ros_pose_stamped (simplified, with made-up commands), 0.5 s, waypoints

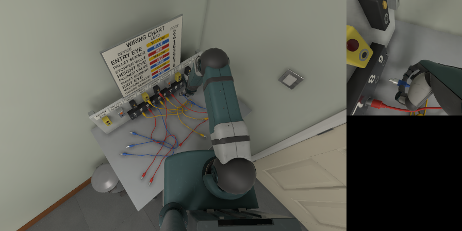R 638 92 57, 10 61 -79, 35 -76 -54, 3, tips 20 33 107, 21 57 108, 6 45 63. Camera 5 172 941, 47 -1 -88, -2 -100 0
pose: {position: {x: 0.6380, y: 0.0917, z: 0.0573}, orientation: {x: -0.932, y: -0.154, z: -0.106, w: 0.309}}
gripper: {position: 0.0029}
thumb: {thumb_x: 0.0202, thumb_y: 0.0332, thumb_z: 0.1065}
index: {index_x: 0.0213, index_y: 0.0570, index_z: 0.1080}
middle: {middle_x: 0.0064, middle_y: 0.0451, middle_z: 0.0627}

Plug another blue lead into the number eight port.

pose: {position: {x: 0.6504, y: 0.1094, z: 0.0436}, orientation: {x: -0.930, y: -0.159, z: -0.109, w: 0.312}}
gripper: {position: 0.0000}
thumb: {thumb_x: 0.0200, thumb_y: 0.0371, thumb_z: 0.1046}
index: {index_x: 0.0191, index_y: 0.0530, index_z: 0.1058}
middle: {middle_x: 0.0065, middle_y: 0.0443, middle_z: 0.0632}
